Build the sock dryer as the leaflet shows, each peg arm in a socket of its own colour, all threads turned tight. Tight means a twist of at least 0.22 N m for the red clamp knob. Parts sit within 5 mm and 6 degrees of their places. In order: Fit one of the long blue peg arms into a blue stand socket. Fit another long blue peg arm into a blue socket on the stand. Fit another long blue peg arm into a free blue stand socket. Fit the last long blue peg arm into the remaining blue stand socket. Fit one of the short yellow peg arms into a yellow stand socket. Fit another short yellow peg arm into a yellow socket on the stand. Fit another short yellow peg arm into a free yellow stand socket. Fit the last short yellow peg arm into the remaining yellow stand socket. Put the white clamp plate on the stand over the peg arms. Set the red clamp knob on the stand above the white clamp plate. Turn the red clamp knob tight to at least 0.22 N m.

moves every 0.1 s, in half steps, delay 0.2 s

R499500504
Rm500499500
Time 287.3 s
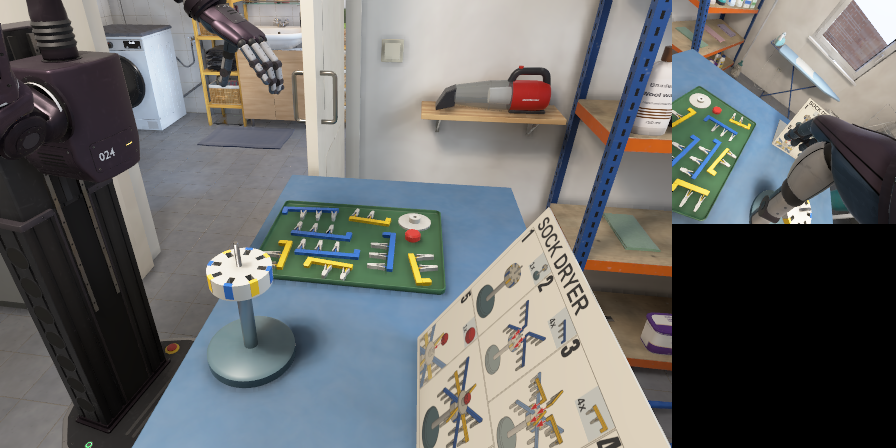C532 R466545431500600500594500467081t513490603i518589604m503590605r489590602l476588586e393498394

Ri498500500m500484499r500491501l500498501
Ri496500500m500463488r500464495l502480506
Ri496500500m501452468r502446473l505455497
Ri497500500m502463463r502455456l506448474
Rm502483472l504466460
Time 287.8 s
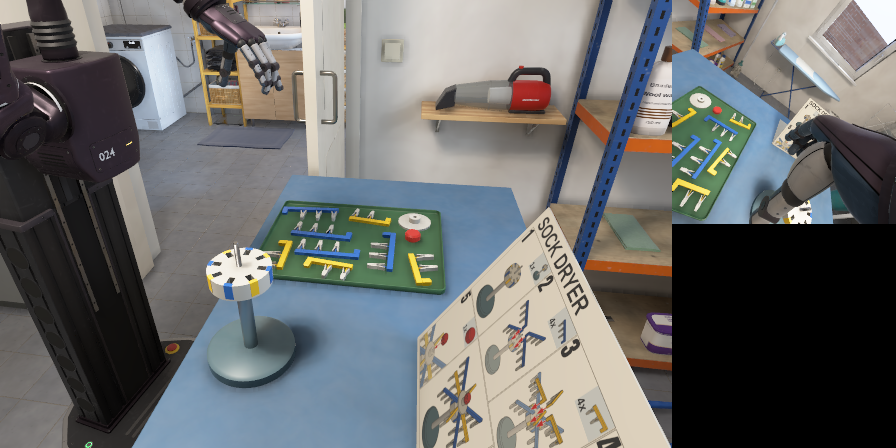C532 R466545431500600500594500467074t513490603i515589604m503563600r489567602l477577590e393498394

Rr501496480l502488467
Rm500499494l500499487
Rt500501500i500499500m500500496r500501495l500501495
R505506506498494499500t500508501i499491500
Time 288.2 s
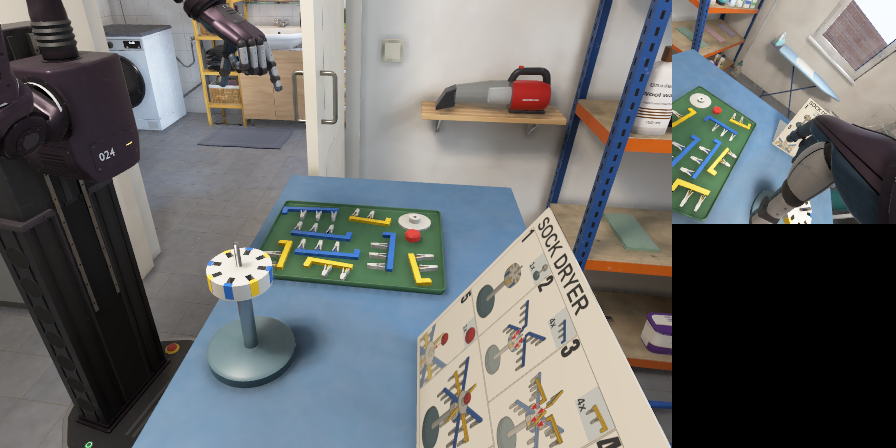C532 R466545431500600500594500467061t513489603i513589604m505537566r492533559l482532553e393498394

R509516511494484500500t500512496i500488495
R518536522485468500500t500515490i500485488
R527558536479452500500t500513487i500488488
R536582547472436495500t500510490i500490492
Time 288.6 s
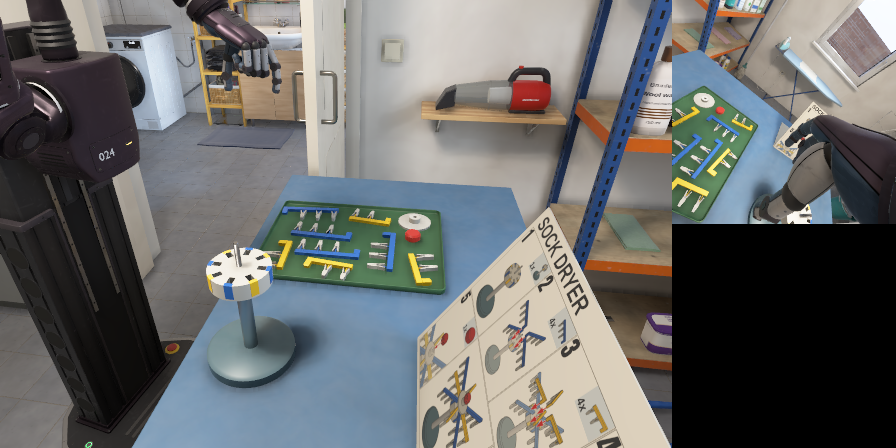C532 R467547432500600497596499474045t513499603i513577602m505537563r492534555l482533550e394498394

R540600552471424493500t501511495i501490497e560536504
R540612552469418490500t501510498i501491499e563544505
R538620552470420488500t501506499i501495500e567552506
R535620549473424485500i501495500e570562503
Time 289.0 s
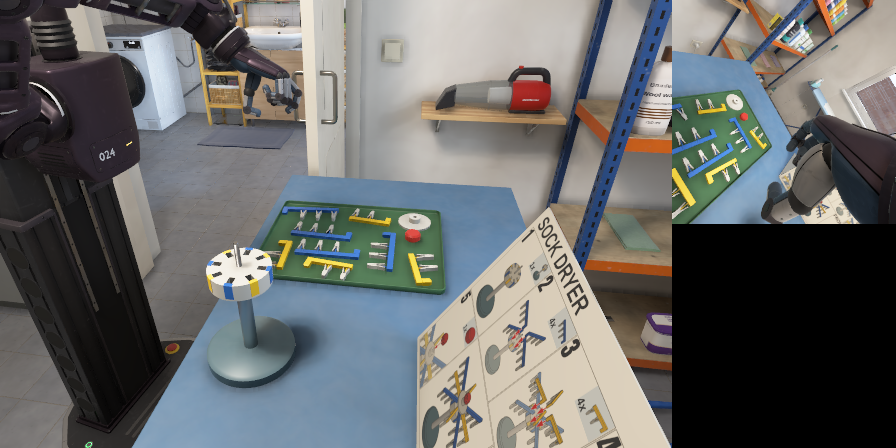C532 R475564440509598480598495519024t513514591i513563592m505537563r492534555l482533550e404504395

R532618544478430485500e567572500
R531618541481434481500
R531622541481438479500t500503500i500499500
R532626539482440478500
